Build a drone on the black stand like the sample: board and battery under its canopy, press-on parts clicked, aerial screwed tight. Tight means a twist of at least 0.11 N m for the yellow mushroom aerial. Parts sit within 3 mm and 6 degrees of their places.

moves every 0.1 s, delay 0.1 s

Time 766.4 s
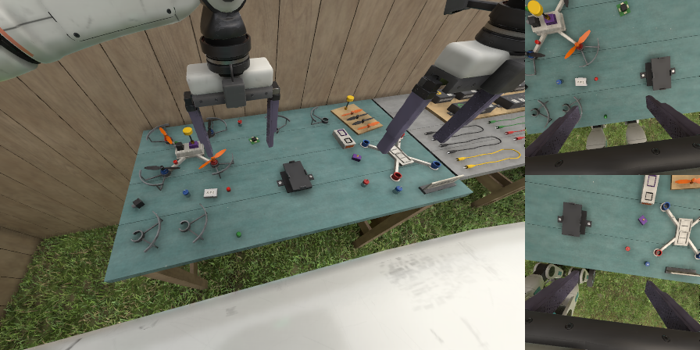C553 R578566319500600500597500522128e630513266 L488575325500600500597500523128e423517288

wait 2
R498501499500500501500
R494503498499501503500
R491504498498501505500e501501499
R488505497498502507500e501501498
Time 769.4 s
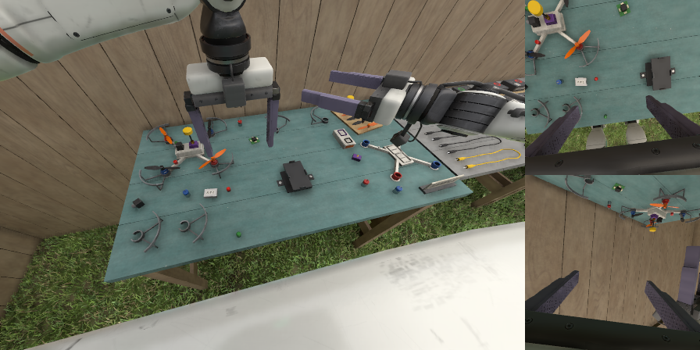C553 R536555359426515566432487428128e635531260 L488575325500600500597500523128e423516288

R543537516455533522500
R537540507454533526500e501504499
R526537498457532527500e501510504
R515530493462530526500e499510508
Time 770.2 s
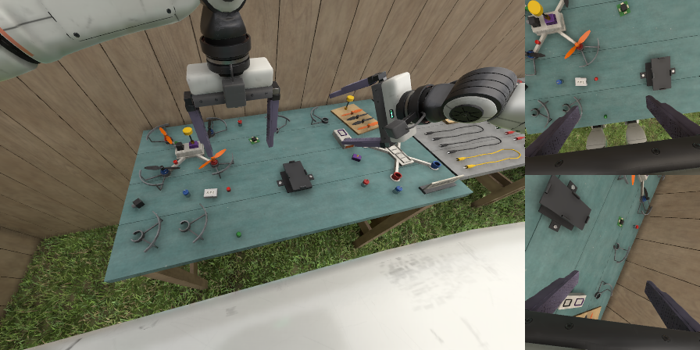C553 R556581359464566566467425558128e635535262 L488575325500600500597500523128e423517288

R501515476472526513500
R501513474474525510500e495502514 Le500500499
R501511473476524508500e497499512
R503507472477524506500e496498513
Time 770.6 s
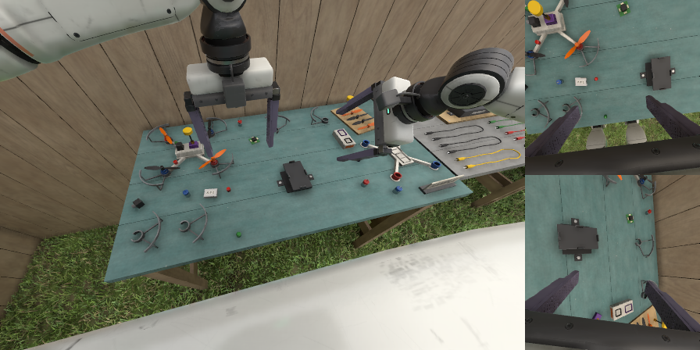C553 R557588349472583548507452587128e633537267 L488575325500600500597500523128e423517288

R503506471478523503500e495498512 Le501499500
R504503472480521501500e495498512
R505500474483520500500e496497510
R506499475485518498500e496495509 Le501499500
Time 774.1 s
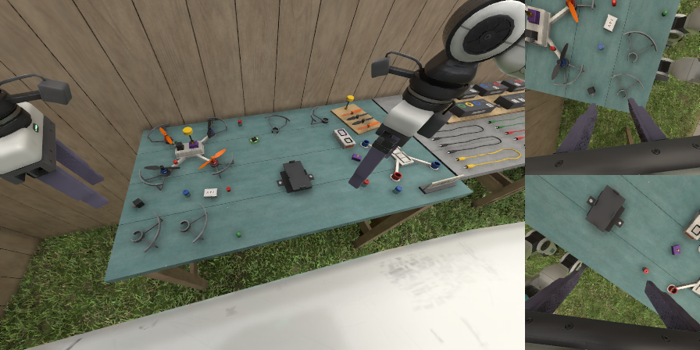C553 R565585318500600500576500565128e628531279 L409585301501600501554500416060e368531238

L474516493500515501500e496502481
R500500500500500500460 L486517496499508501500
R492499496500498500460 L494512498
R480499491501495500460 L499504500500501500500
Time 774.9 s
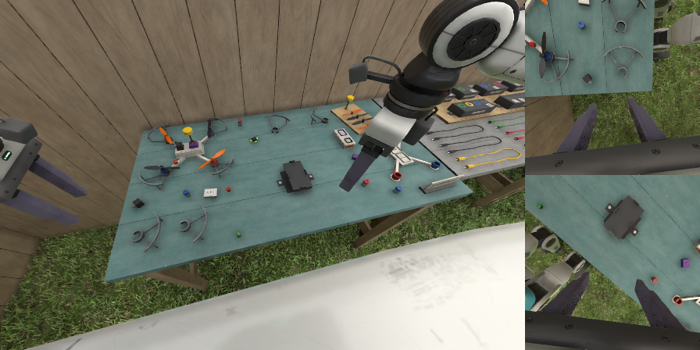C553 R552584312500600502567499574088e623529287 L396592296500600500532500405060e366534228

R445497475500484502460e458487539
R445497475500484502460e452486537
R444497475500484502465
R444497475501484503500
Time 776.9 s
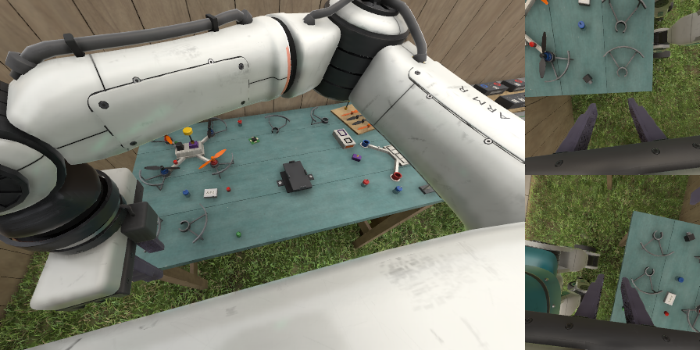C553 R454585267488599497472500596034e525521310 L396593296500600500532500405060e366534228

B499500498
B495500488
B489500473
L501499500 B483501457
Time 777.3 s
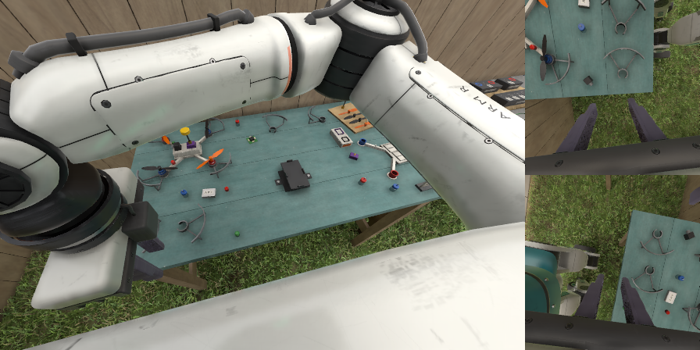C553 R454585267488599497473500596034e524521310 L396593296500600500532500405060e366534227

B477501445
R501500500 L501500501 B474501436
B472502432
B472502431
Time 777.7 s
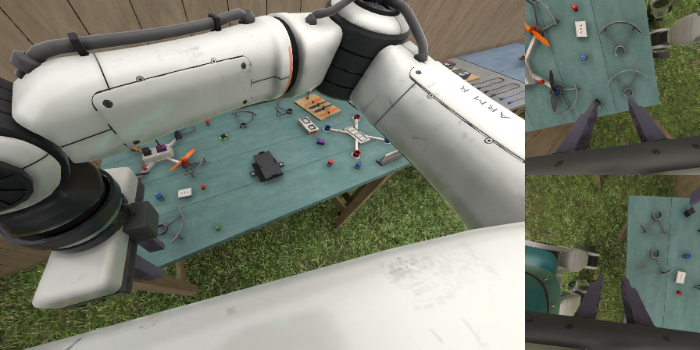C553 R454585267488599497473500596034e522521312 L396593297500600500532500405060e365534226

B473502435
B476501442
B481501453
B487501466
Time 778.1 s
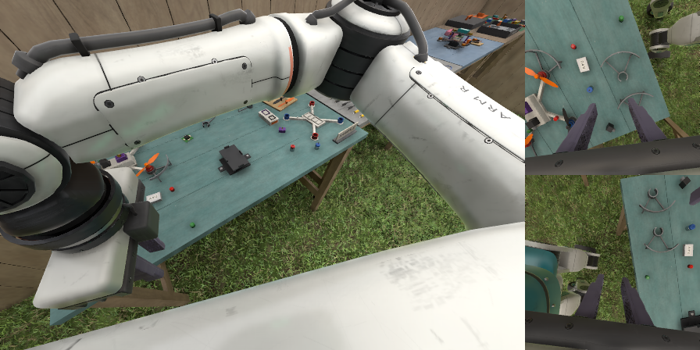C553 R454585267488599497473500596034e523521311 L396593297500600500532500405060e365534227

L499500500 B493500482
R499500500 B499500492
L499500499 B506500490
B512500480
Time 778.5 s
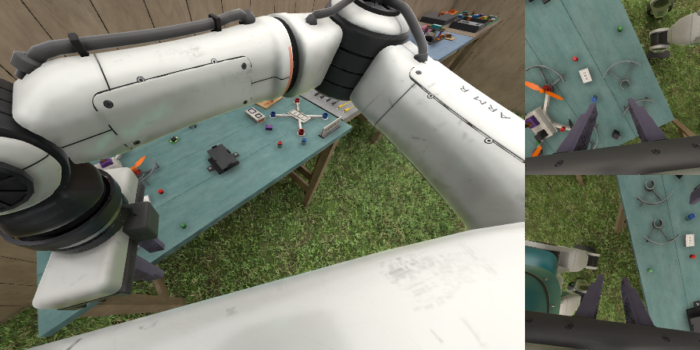C553 R454585267488599497473499596034e525521310 L396592297500600500532500405060e366534228

L500501502 B518499468
B523499457
B528499447
L501500501 B533498439
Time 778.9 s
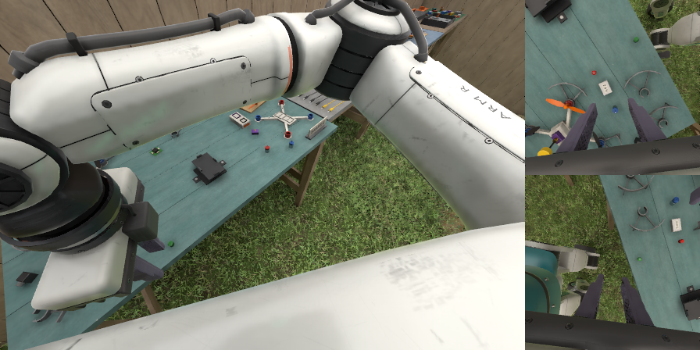C553 R454585267488599497473499596034e524521309 L396593297500600500532500405060e366534224

B536498433
B538497429
B540497425
R501500500 B541497423
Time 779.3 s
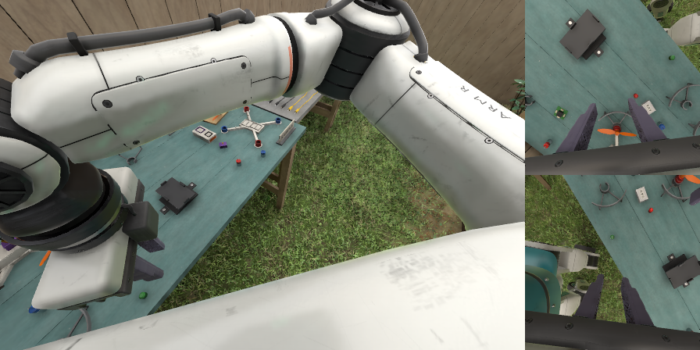C553 R454585267488599497473500596034e523521308 L396593297500600500532500405060e366534222

B541497423
B540497425
B539497428
B536498433
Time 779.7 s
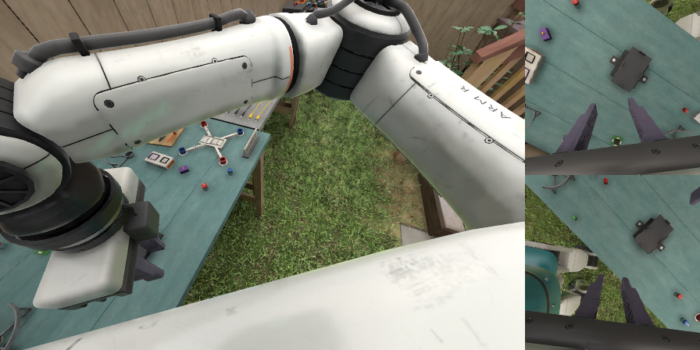C553 R454585267488599497473500596034e523521308 L396593297500600500532500405060e366534223

R500500500 B532498439
B528499447
L500500499 B523499457
B518499467
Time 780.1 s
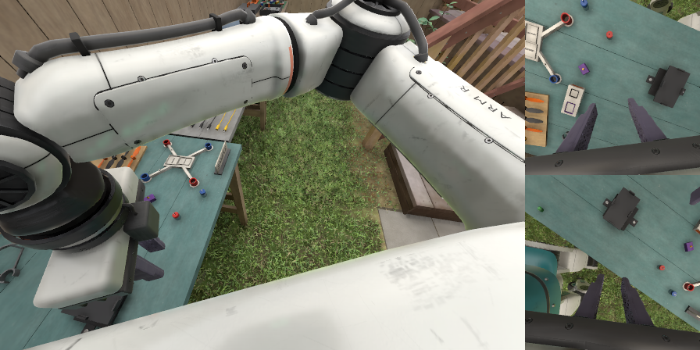C553 R454585267488599497473500596034e524521309 L396593297500600499532499405060e366534225

B512500477
L500499498 B506500488
R499500498 B501500499
B500500508
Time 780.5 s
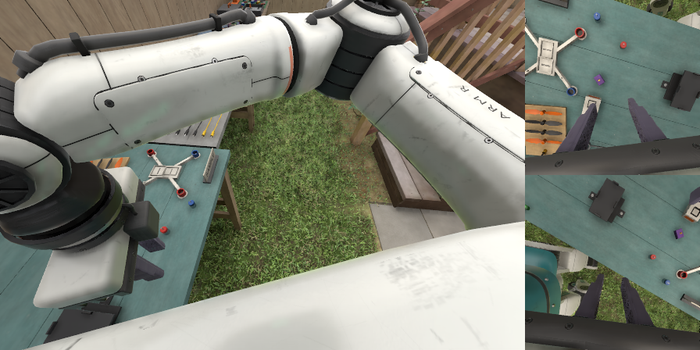C553 R454585267488599497473500596034e525521310 L396593296500600499532499405060e366534228

B501500515
B502500521
L499501500 B502500528
L499500499 B502500535
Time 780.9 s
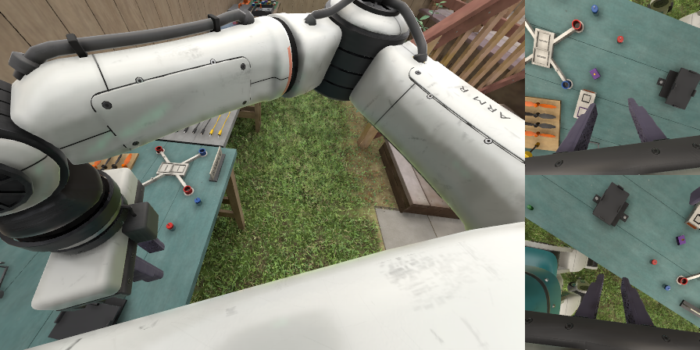C553 R454585267488599497473500596034e526521309 L396593296500600500532500405060e366534229

L499500499 B503500541
B504500547
B504500552
R499500500 B504501558
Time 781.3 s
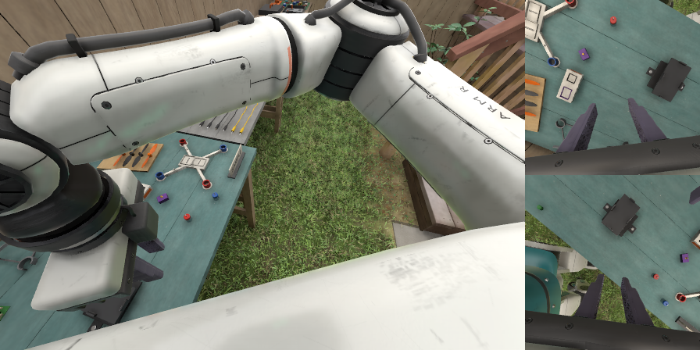C553 R454585267488599497473500596034e527521309 L395593296500600500532500405060e366534230

L500500499 B504501563
L499500499 B504500567
B505500571
B505500574
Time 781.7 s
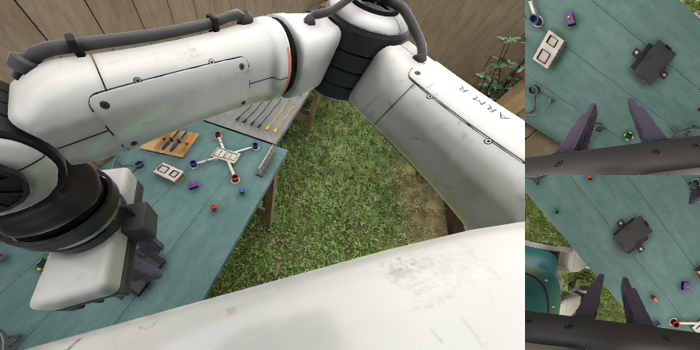C553 R454585267488599497473500596034e528521309 L395593296500600500532500405060e366534231

B505501577
R500500499 B505501580
B506500582
B506500583
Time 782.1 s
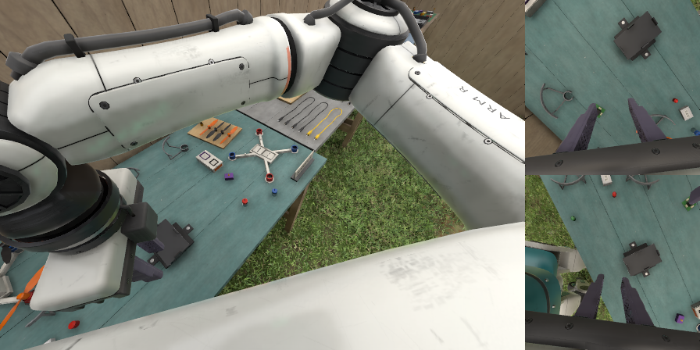C553 R454585267488599497473500596034e528521309 L395593296500600500532500405060e366534232

B505500583
B505501583
B506501582
B506500581
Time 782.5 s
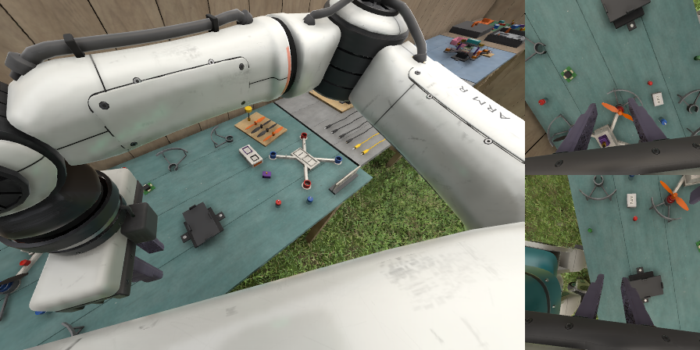C553 R454585267488599497473500596034e528521309 L395593296500600500532500405060e366534232

B505500579
B505500577
B505500574
B505500570
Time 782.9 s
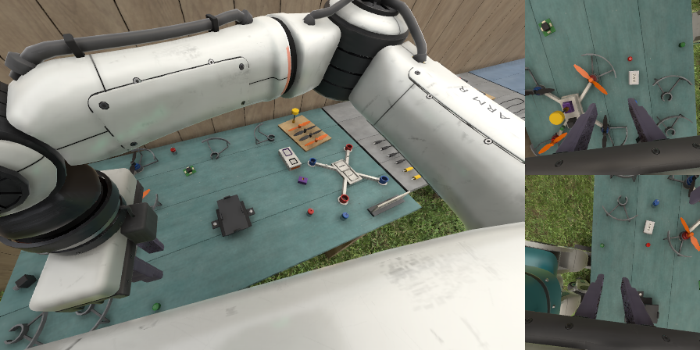C553 R454585267488599497473500596034e528521309 L395593296500600500532500405060e366534231

B504501566
B504501561
B504500556
B504500551
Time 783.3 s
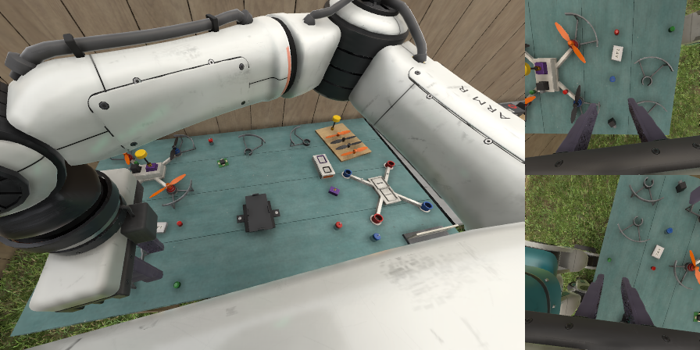C553 R454585267488599497473500596034e527521309 L395593296500600500532500405060e366534230

B503500546
B502500540
L500500500 B502500533
L501500501 B502500526
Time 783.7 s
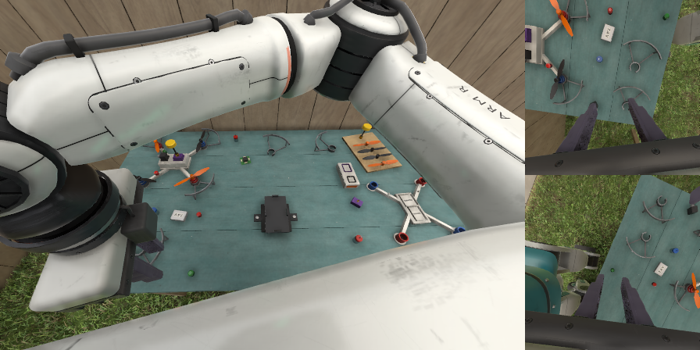C553 R454585267488599497473500596034e526521309 L395593296500600500532500405060e366534229

R501500501 B502500519
B501500513
L501500500
hold
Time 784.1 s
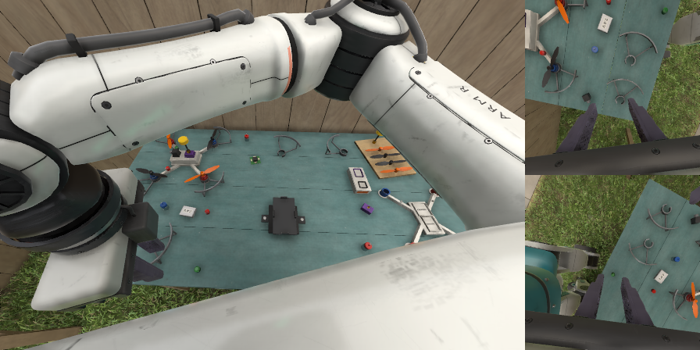C553 R454585267488599497473500596034e525521310 L396593296500600500532500405060e366534228

hold
hold
hold
R504511504
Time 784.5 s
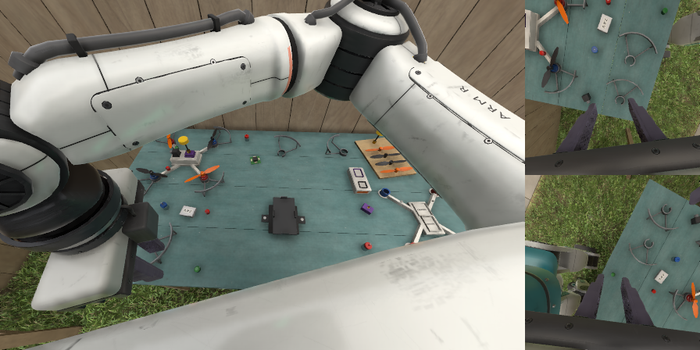C553 R454585267488599497473500596034e525521310 L396593296500600500532500405060e366534228

R508524509500501500500
R508540510500503500500
R506552506500503500500
R503555503500503500500
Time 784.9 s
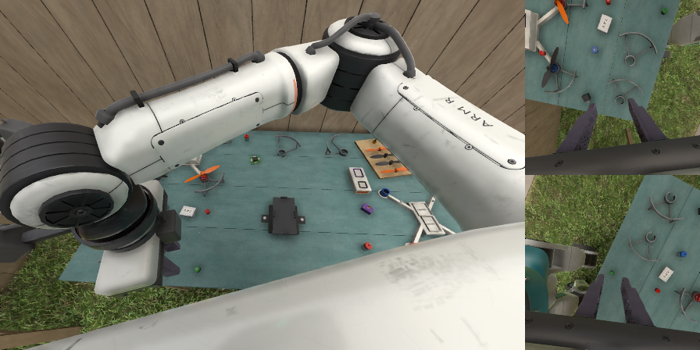C553 R457598270488599497475500597034e528526312 L396593296500600500532500405060e366534228

R502551501
R501539500500502500500e499517500
R500526500
R500512500
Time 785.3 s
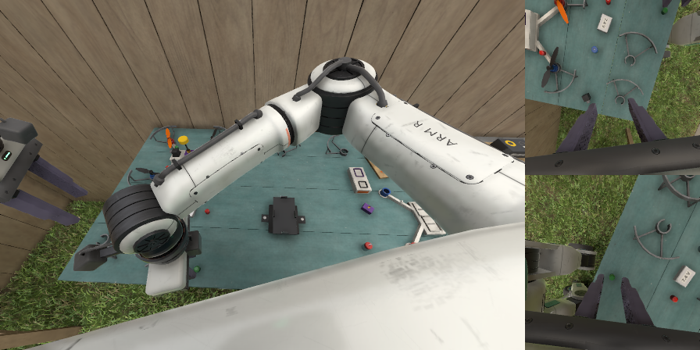C553 R458618270488599497479500598034e528536313 L396592296500600500532500405060e366533228

R500503500
hold
hold
R500506500
R501512500
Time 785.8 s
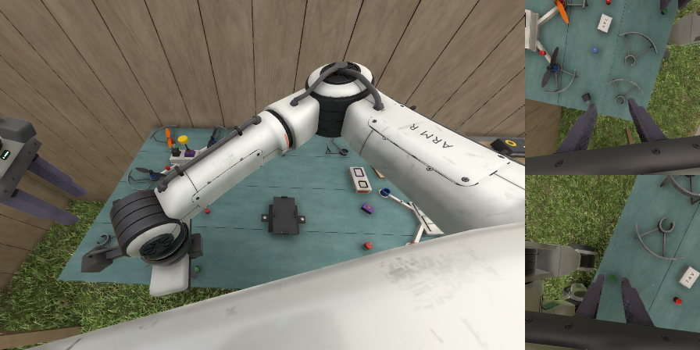C553 R458619270488599498479500598034e527538312 L396592296500600500532500405060e366533228

R501515500
R500515500
R500513500
R500511500
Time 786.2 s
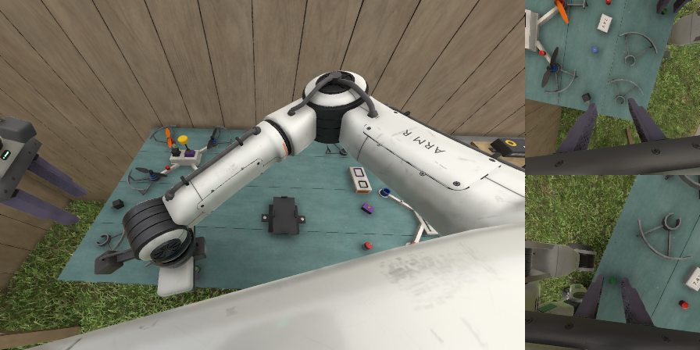C553 R458625270488599497479500598034e527541312 L396592296500600500532500405060e366534228

R500506500
hold
hold
R500500500500500500466
hold
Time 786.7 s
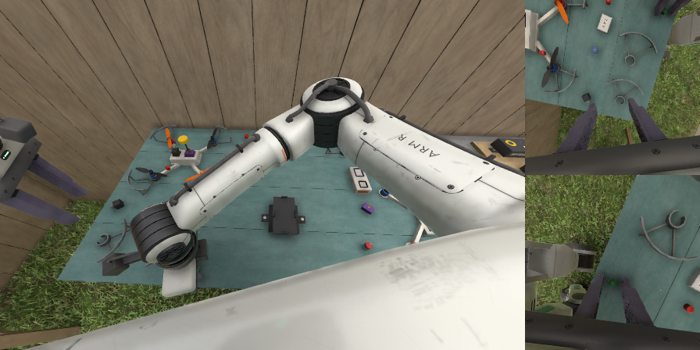C553 R458628270488599498479500598034e527543312 L396592296500600500532500405060e366534228

hold
hold
hold
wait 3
R501487501500501500500
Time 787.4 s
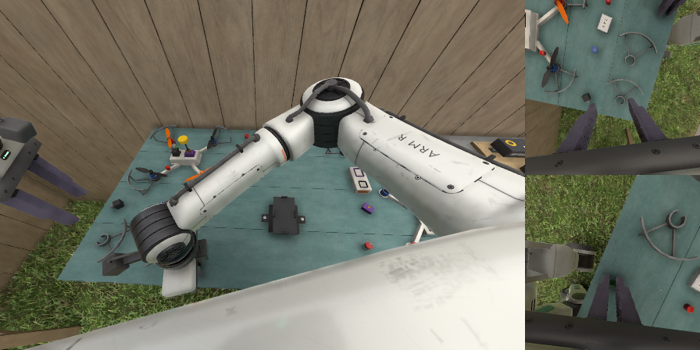C553 R458628270488599497479500598013e527543312 L396592296500600500532500405060e366534228

R504473503500503500500
R514463510500506500500
R526460518500510500500e531473512
R538471527500519500500
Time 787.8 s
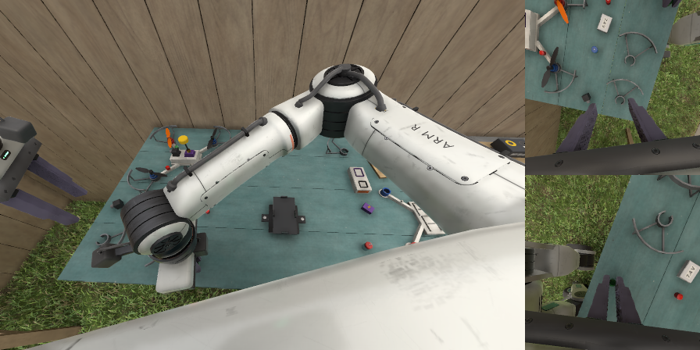C553 R461618272488599498483500599013e531537314 L396592296500600500532500405060e366534228

R547485533500527499500
R553496537499526499500
R554500538499523499500
R554503537500521499500e564497498
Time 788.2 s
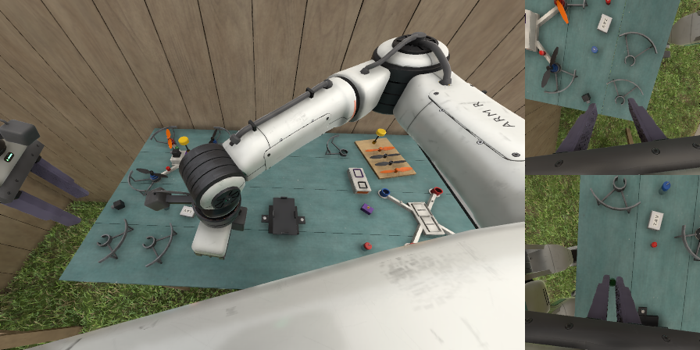C553 R480611286487599502517500599013e554532319 L396593296500600500532500405060e366534228

R554503537501521499500e563496492
R555502536500521499500e564498486
R557502534500521499500
R558503531500521499500
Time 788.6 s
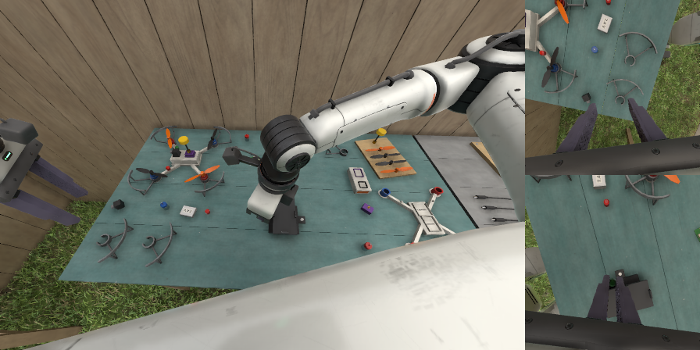C553 R504611302489599506547500588013e584531316 L396593296500600500532500405060e366534228

R559503528500521499500
R560502526500521499500
R562502523500522499500
R563502519501522499500
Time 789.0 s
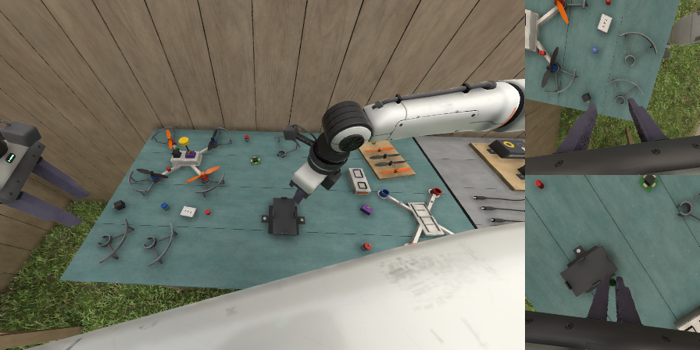C553 R530613314491599508573501569013e610533301 L396594296500600500532500405060e366534228

R564502516501522499500
R564502512500522499500
R565502509500522499500
R565502506500521499500
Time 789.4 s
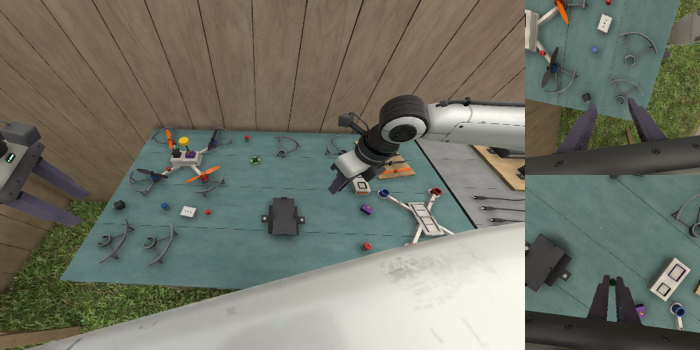C553 R558614321495599511591500540013e628536280 L396594296500600500532500405060e366534228

R565502502500521500500e518507450
R566502499500521500500e513508451
R566502497500521499500e509508455 Le499502501
R565501496500520499500e505506460
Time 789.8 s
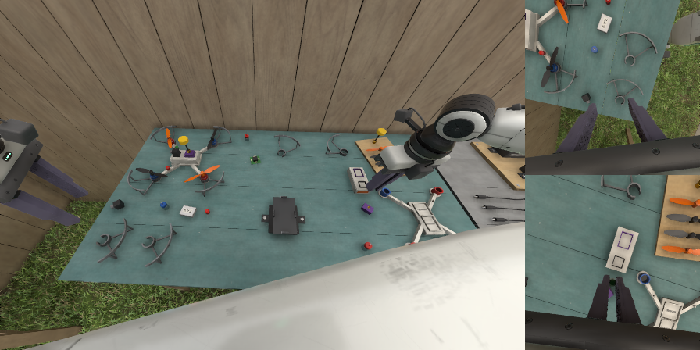C553 R587614322498599512600501509013e636537257 L396592296500600500532500405060e366534228

R565502495500520499500e502505467
R565503495500521499500e501504471
R564503495500521499500e500503477
R558505496500520499500e499503487
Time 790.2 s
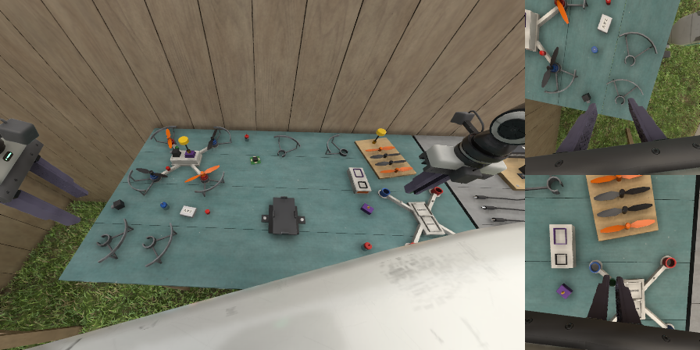C553 R616615320502599512598501478013e637540241 L396593296500600500532500405060e366534228

R548509496500518499500
R530512498500512499500
R514511499500505499500
R505508500
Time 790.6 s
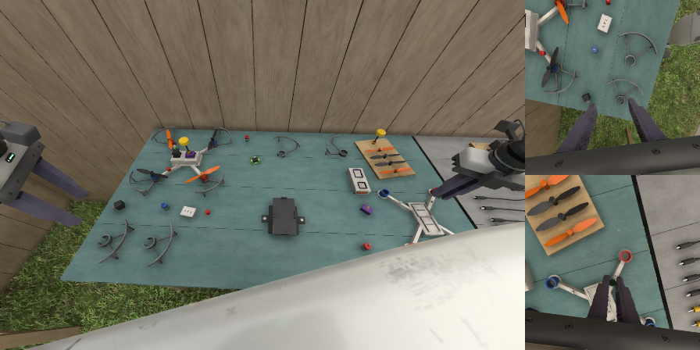C553 R636619318505599510589500454013e637541237 L396594296500600500532500405060e366534228

R502506500500501500500
R501504500
R500503500
hold
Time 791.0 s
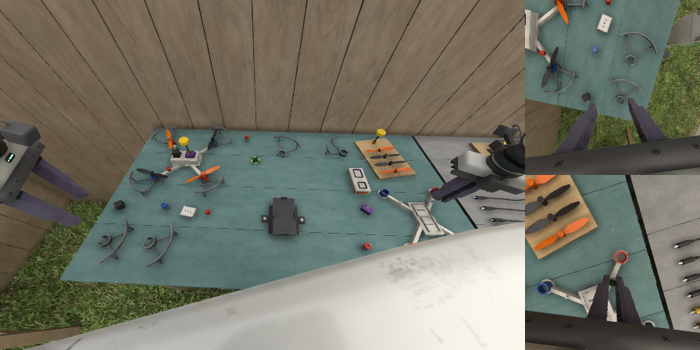C553 R638622318506599510588500452013e637541238 L396594296500600500532500405060e366534228

hold
hold
R500504501
R500508500
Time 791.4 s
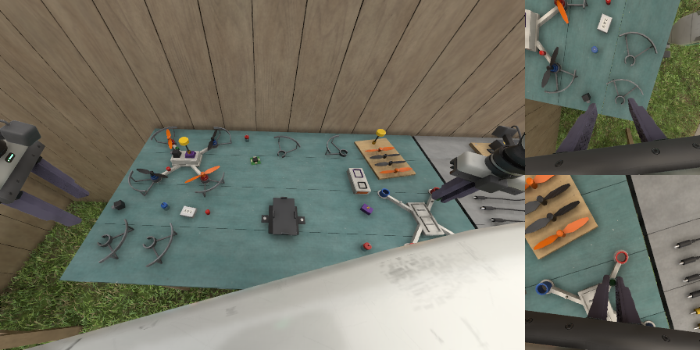C553 R638623318506599510588500452013e637541238 L396594296500600500532500405060e366534228

R499508500500500501500
R499506500
R500506500
R500506500
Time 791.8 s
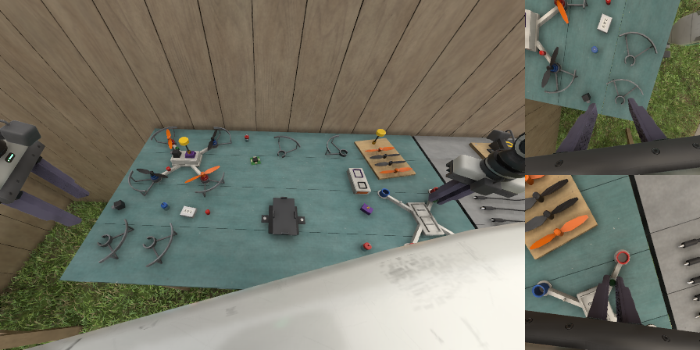C553 R638626318505599510588501452013e637541239 L396594296500600500532500405060e366534228

hold
R500501500
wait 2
R500503500
R500506500
R500508500
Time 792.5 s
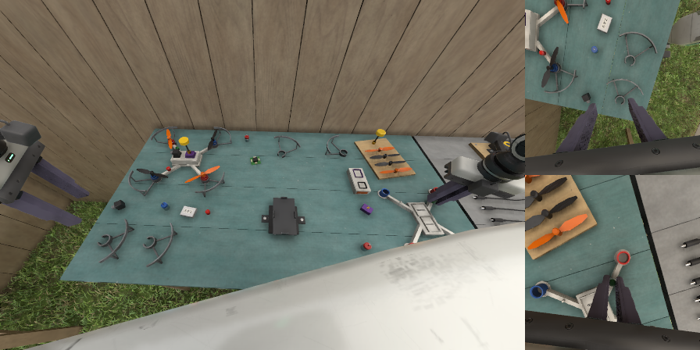C553 R638627319505599510588501452013e638541239 L396594296500600500532500405060e366534228

R500510500
R500513500
R500514500
R500514500
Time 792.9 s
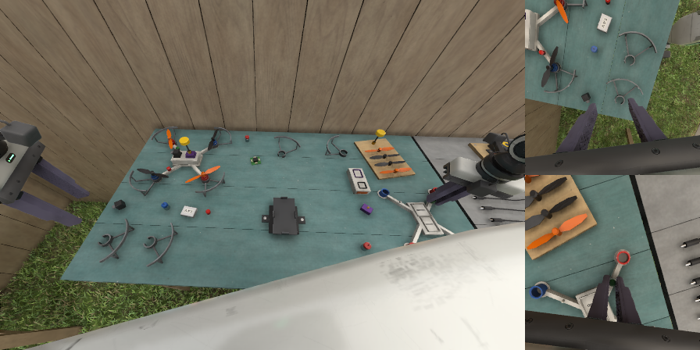C553 R638627319505599511588500452013e638540240 L396594297500600500532500405060e366534229

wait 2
R500507500
R500501500
R500500500
R500500500500500500514
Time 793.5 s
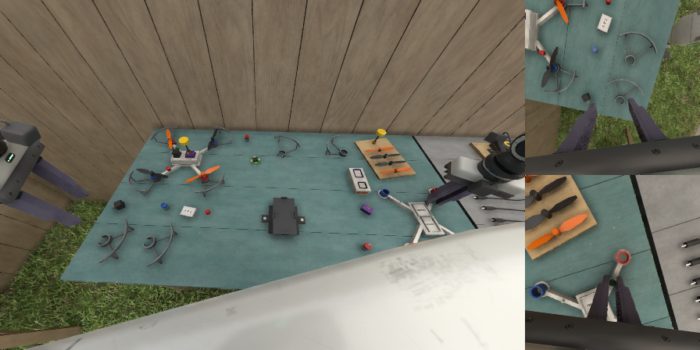C553 R638627318505599510588501452013e637540239 L396594296500600500532500405060e366534228

hold
hold
hold
hold
hold
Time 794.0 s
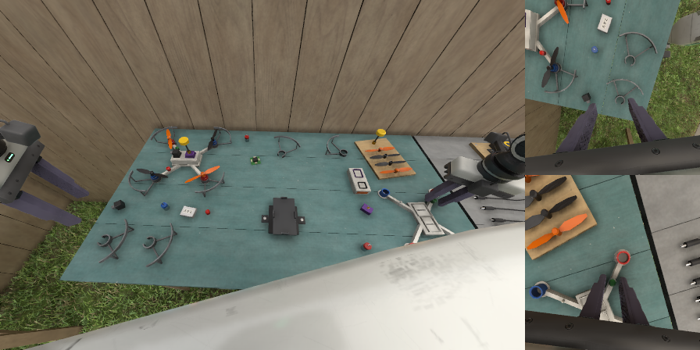C553 R638627318505599510588501452027e637540239 L396593296500600500532500405060e366534228

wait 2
R499487500e500503496
R495475500500498500508e500503493
R477474499500493500500e500501495
R457480498499488500500e500500500
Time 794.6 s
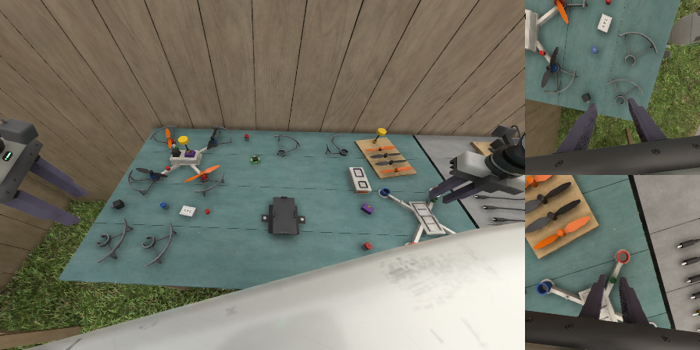C553 R637620318505599511588501453027e637540237 L396592296500600500532500405060e366534228

R444489498498486500500e501500507
R438497498498485501500
R436500497498485501500
R435500497499485501500
